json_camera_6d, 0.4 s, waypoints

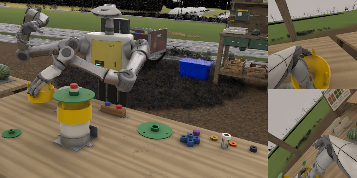R -601 -324 1508, 46 53 -71, -89 29 -35, 104, tips 9 -10 133, 25 112 135, 7 113 135, -11 113 131. L -492 1 1362, -46 78 43, 34 -29 89, 104, tips 7 28 125, 25 -118 131, 7 -121 130, -11 -118 128. Base. Camera 1348, 5 -94 -33
{"right": {"position": [-0.601, -0.324, 1.508], "rotation": [-0.022, -0.792, -0.610, -0.890, 0.294, -0.349], "gripper": 0.104, "thumb": [0.009, -0.010, 0.133], "index": [0.025, 0.112, 0.135], "middle": [0.007, 0.113, 0.135], "ring": [-0.011, 0.113, 0.131]}, "left": {"position": [-0.492, 0.001, 1.362], "rotation": [-0.819, -0.559, 0.127, 0.339, -0.294, 0.893], "gripper": 0.104, "thumb": [0.007, 0.028, 0.125], "index": [0.025, -0.118, 0.131], "middle": [0.007, -0.121, 0.130], "ring": [-0.011, -0.118, 0.128]}, "base": [0.000, 0.000, 0.000]}

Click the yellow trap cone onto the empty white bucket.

{"right": {"position": [-0.601, -0.324, 1.508], "rotation": [-0.021, -0.793, -0.609, -0.890, 0.293, -0.350], "gripper": 0.104, "thumb": [0.009, -0.010, 0.133], "index": [0.025, 0.112, 0.135], "middle": [0.007, 0.113, 0.135], "ring": [-0.011, 0.113, 0.131]}, "left": {"position": [-0.491, -0.015, 1.356], "rotation": [-0.822, -0.556, 0.120, 0.331, -0.297, 0.896], "gripper": 0.104, "thumb": [0.003, 0.001, 0.134], "index": [0.024, -0.100, 0.136], "middle": [0.007, -0.111, 0.132], "ring": [-0.011, -0.114, 0.129]}, "base": [0.000, 0.000, 0.000]}
